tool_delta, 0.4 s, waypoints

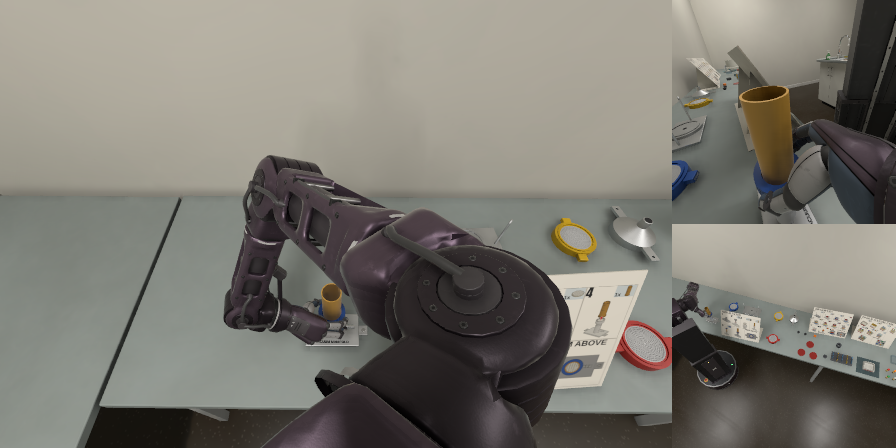R -10 671 264, 48 70 53, 74 0 -68, 55, tips 12 4 105, 20 71 105, 5 72 105, -8 33 55, -18 32 50. Base. Head -52 53. Camera 1642, 0 80 60, 100 0 0

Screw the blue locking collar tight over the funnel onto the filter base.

R499499500492500508483t501523497i499489499m500489498r500500497l501500497 B500500500
